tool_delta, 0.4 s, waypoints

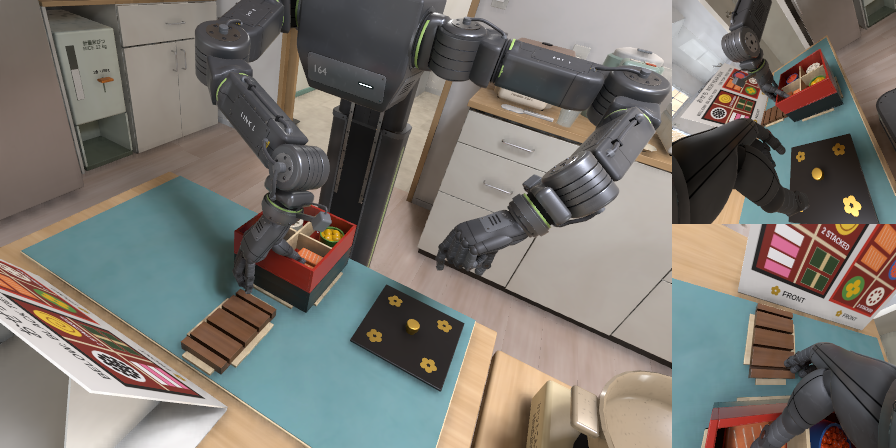R -27 480 488, 32 94 15, -84 35 -41, 81, tips 12 -12 103, 18 89 104, 4 89 105, -10 90 102, -24 87 86. L 267 385 459, 0 100 0, 100 0 2, 34, tips 12 -7 105, 12 -72 105, 5 -36 63, -9 -34 55, -18 -33 50. Base. Camera 1281, 10 59 80, 99 -17 0

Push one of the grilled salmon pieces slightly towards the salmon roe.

R500502503500500499493t502505501i500499500m500500500r500499500l500500500 L500500500500501501500t500500500i500500500m500500500r500500500l500500500 B500500500
